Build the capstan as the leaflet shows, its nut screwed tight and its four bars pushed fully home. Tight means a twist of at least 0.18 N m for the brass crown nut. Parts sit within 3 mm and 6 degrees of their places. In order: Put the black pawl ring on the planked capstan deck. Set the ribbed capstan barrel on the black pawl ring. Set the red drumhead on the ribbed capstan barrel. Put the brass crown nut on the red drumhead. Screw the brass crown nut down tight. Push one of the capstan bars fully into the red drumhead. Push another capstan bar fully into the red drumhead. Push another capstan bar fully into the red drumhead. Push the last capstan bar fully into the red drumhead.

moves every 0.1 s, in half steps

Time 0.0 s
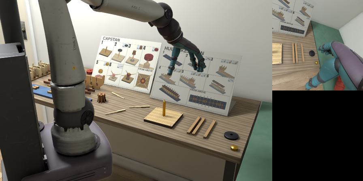C523 R547582486500600500590500543096t515488623i521606624m504606625r487607622l472604602e456505419

R498498498
R500502498
R500514498e500514500
R500530498e500530500
R498546498e500546500
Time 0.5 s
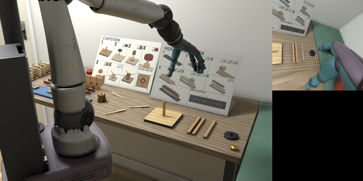C523 R547585486500600500590500543096t515488623i521606624m504606625r487607622l472604602e456507419

R498558498e500552502
R498562498e502554502
R500560498e502554502
R500554498e500554500
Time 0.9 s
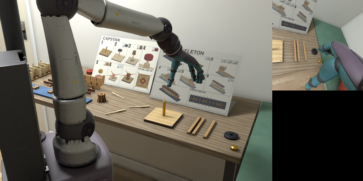C523 R547595486500600500590500543096t515488623i521606624m504606625r487607622l472604602e456516420

R500552498e500554500
R499552496e500554498
R498552498e500552500
R498552498e500552500
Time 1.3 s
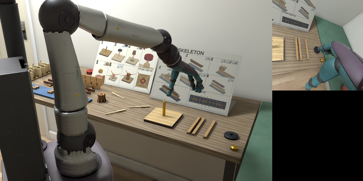C523 R547604486500600500590500543096t515488623i521606624m504606625r487607622l472604602e456526420

R500550498e500552500
R500550498e500552500
R500544498e498552498
R498534498e497550495
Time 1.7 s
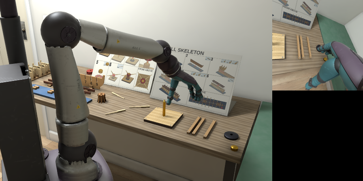C523 R547613486500600500590500543096t515488623i521606624m504606625r487607622l472604602e456534420

R498518498
hold
hold
hold
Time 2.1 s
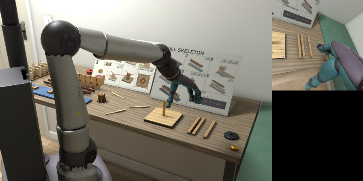C523 R547615486500600500590500543096t515488623i521606624m504606625r487607622l472604602e456539419

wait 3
Rr500499500
Ri501500500m501500500r500482501l500495503
Ri502500500r501452490l503467506
Ri502500500m502500500r502438461l507440489
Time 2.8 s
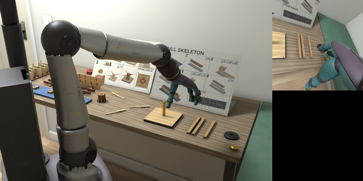C523 R547615486500600500590500543096t515488623i522605624m505606625r488583621l473593608e456538419

Rr502458450l507444459
Rr501484463l502473455
Rr501499482l501496474
Rl500501493
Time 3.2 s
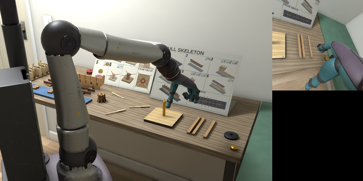C523 R547615486500600500590500543096t515488623i523606624m506606625r490540571l478539564e456538419

R502502498t500504501i500494501m500495500r500500495l501500496
R526514502500494500500t500512501i500485501m500488500
R558528507500488500500t500512501i501486501m500488500
R592544510500482500500t500513500i501490500m500488500l500500499
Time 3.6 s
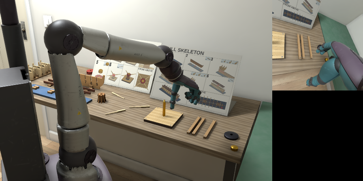C523 R550617486500600500589500546081t515498624i523592626m506596625r490540566l479539560e459538423

R610554511502480498500t500505500i500496500m500495500
R618560510502480498500t500505500i500498500m500495500
R622560510502480498500t500506500i500498500l500500499
R622562512502480498500t500502500i500499500
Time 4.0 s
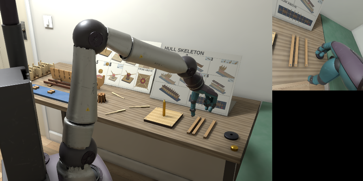C523 R570627489500600500583500556067t515506624i524587626m506588625r490540566l478539560e475541437

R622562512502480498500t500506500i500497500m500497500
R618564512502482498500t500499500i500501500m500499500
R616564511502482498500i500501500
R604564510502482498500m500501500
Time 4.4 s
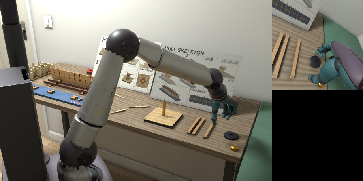C523 R591638491500600500576500565064t515508624i524587626m506587625r490540566l478539559e496550443

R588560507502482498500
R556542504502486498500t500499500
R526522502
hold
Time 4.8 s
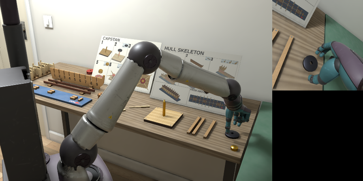C523 R603647492500600501569499572066t515507624i524587626m506587625r490540566l478539559e509558444

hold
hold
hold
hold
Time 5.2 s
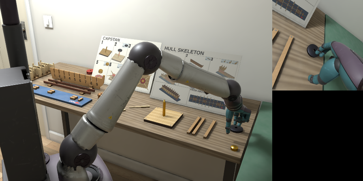C523 R603647492501600501569499572066t515507624i524587626m506587625r490540566l478539559e510558443

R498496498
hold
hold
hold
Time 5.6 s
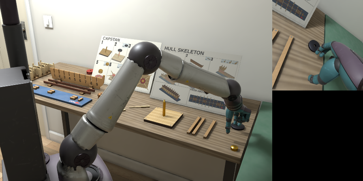C523 R603646492501600501569499572066t515507624i524587626m506587625r490540566l478539559e509558443

R513496520500488500500
R530492545500478500500
R548490572500468500500
R556492583500466500500
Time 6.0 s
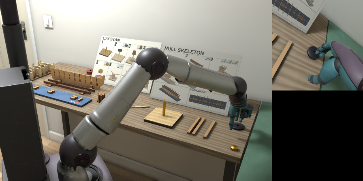C523 R608645500500600501560499580066t515507624i524587626m506587625r490540566l478539559e515563445

R553498579500466500500
R543508565502470498500
R524508540502480498500
R512506516
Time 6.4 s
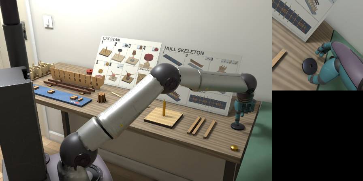C523 R615647511500600501546499589066t515507624i524587626m506587625r490540566l478539559e525577450

hold
hold
hold
R500520500
R500540500
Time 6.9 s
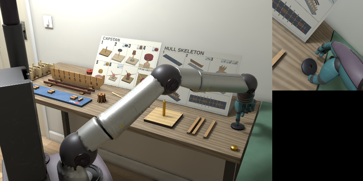C523 R616647511501600501545498589066t515507624i524587626m506587625r490540566l478539559e526578450

R500552500
R498544498500500500500
R498524498
R498510498
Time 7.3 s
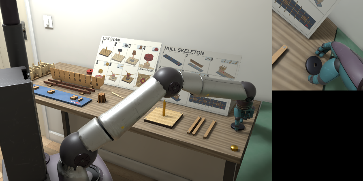C523 R616655511501600501545499589066t515507624i524587626m506587625r490540566l478539559e528580450

hold
hold
Rt500505500i500496500m500495500
hold
Rt500505500i500496500m500495500
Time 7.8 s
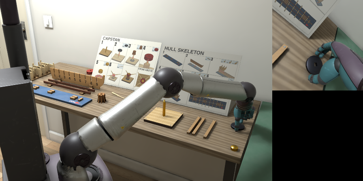C523 R616655511500600501545499589061t515508624i524584626m506583625r490540566l478539559e528580450

Rt500505500i500496500m500495500
Rt500505500i500495500m500495500
Rt500505500i500495500m500495500
Rt500505500i500495500m500499500
Rt500501500i500499500
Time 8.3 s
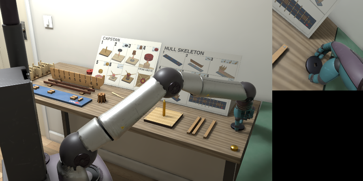C523 R616655511501600501545499589054t515509624i524578626m506579626r490540566l478539559e528580450

Rt500506500i500498499m500498499
Rt500510499i499496499m500495499r500501498l501501498
Rt501513499i499495499m500494499r500500497
Rt501513499r500500497l501501497
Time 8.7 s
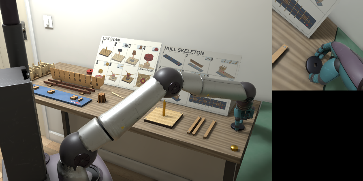C523 R616655511500600501545499589053t515510624i524578625m506578625r490540564l479540557e528581450

R498496500t501514499i500494500m500494499r500500497
R498486500r500500497l500500498
R498472490500498500500r500500497l500500498
R494454471500496500500l500500498
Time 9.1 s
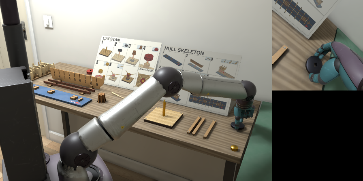C523 R615653511500600501545499589052t515511624i524578626m506578625r490540560l479540555e527580450

R491444442500494500500r500501497l500501498
R485440415502494500500
R482442394502494500500r500501498l500501498
R481446386502492500500
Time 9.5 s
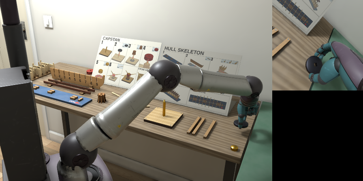C523 R613643496501600501542498591052t515511624i524578626m506578625r490541557l478541552e524572442

R481450382500492500500
R479454382500492500500r500501499l500501499e474460445
R480456380500494500500
R478456379500494502500
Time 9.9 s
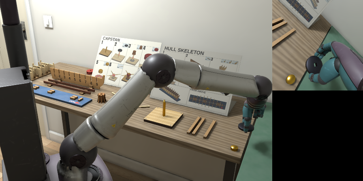C523 R610635476501600502538498593052t515511624i524578626m506578625r490542556l478542551e519564431

R480458380500492502500r500501499
R478460379500492502500
R479468384500492500500
R480476390500492500500
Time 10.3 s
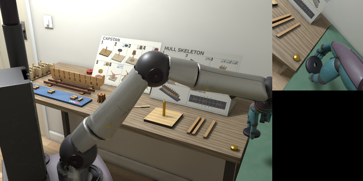C523 R606629456501600502533498594052t515511624i524578626m506578625r490543556l478542551e515559422

R485486415
R489492450
hold
hold
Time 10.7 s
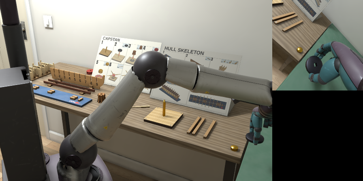C523 R605628447500600502532498595052t515511624i524578626m506578625r490543556l478542551e513558417

hold
hold
B499505500
B497513500
B494523500
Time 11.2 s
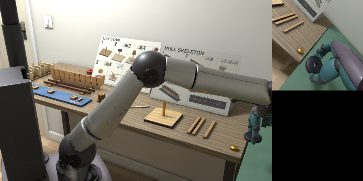C523 R603628449500600502532498595052t515511624i524578626m506578625r490543556l478542551e512558419

B492532500
B490540500
B489548500
B487555500
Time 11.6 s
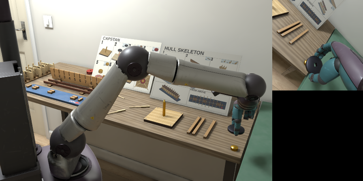C523 R592628463500600502532498595052t515511624i524578626m506578625r490543556l478542551e502558432

B485560500
B484565499
B483568499
B483571500
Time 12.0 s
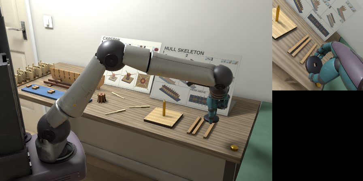C523 R574628485500600502532498595052t515511624i524578626m506578625r490543556l478542551e485558452

B483571500
B483571500
B483568500
B484565500
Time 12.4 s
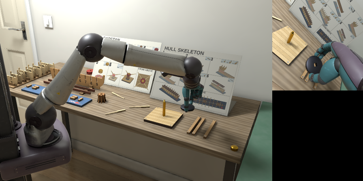C523 R555628508500600502532498595052t515511624i524578626m506578625r490543556l478542551e466558476

B485561500
B487556500
B488549500
B490541499
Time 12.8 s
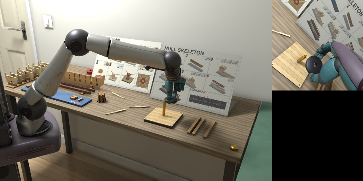C523 R542628524500600502532498595052t515511624i524578626m506578625r490543556l478542551e450558494

B492532499
B494523500
B497514500
hold
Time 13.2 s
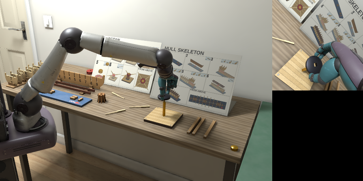C523 R535628532500600502532498595052t515511624i524578626m506578625r490543556l478542551e444558503

hold
hold
hold
hold
hold
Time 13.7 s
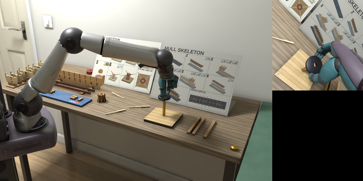C523 R535628532500600502532498595052t515511624i524578626m506578625r490543556l478542551e444558503

hold
R498512498500500502500
R498524498
R498532498498500502500
R498530498
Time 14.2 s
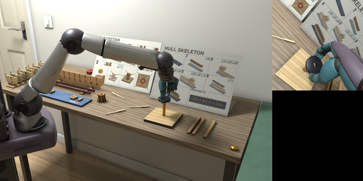C523 R535631532499600501532499595052t515511624i524578626m506578625r490543556l478542551e445559502

R498532500
R498540500
R498552500
R498558500t502513499i498493499
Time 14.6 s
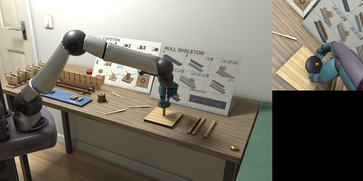C523 R535638532499600501532500595052t515511624i524578626m506578625r490543556l478542551e446560502

R498562500
R498560500
R498550500
R498536498
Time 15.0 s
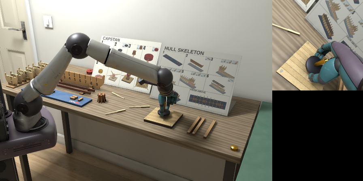C523 R535649532499600501532500595052t516511624i523578626m506578625r490543556l478542551e449563501

R498520500
hold
R498500500
Rt500513499i500494499
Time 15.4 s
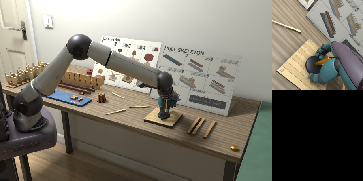C523 R535652532499600501532500595052t516511624i523578626m506578625r490543556l478542551e450564501

hold
Rt500510499i500495499m500496499
Rt500503500i500498500m500498500
R498496500t500499500i499501500m500501500
Rt501497500i499503500m500503500
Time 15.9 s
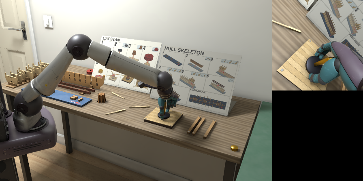C523 R535651532499600501532500595054t515510624i524579625m506578625r490543556l478542551e450564501

Rt501495500i499505500m500505500
Rt500495500i500507500m500508500r500500503l501498503
Rt499499500i501505500m500506500r500499504l501497504
Rr500498507l500499503
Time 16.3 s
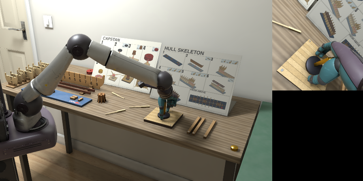C523 R535651532499600501532500595066t516505624i523585625m506586625r490542558l478540553e450564501

R498494500t500502500r500499504l501498503
R498466500r500500504l501498503
R496432501t500501500r500500502
R487400504r500500502l500500502
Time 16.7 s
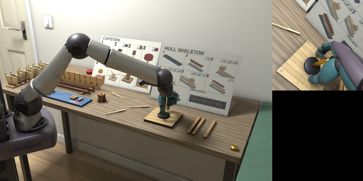C523 R535647532499600501532499595065t515507624i524586625m506587625r490541564l479538557e448562501

R476384513r500500502
R458384524
R440394535r500499501l500501501
R418416548
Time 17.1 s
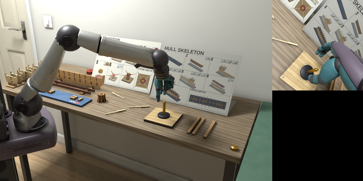C523 R530628535500600501532499595065t515507624i524586625m506587625r490541566l479539559e439555503

R403436556
R393458563500502500500
R389474564
R387490566
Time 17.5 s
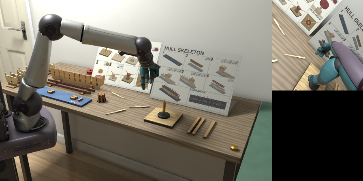C523 R512619545500600501533499595065t515507624i524586625m506587625r490540566l479539559e422545507

R385502566
R387512566
R387518566
R387524564
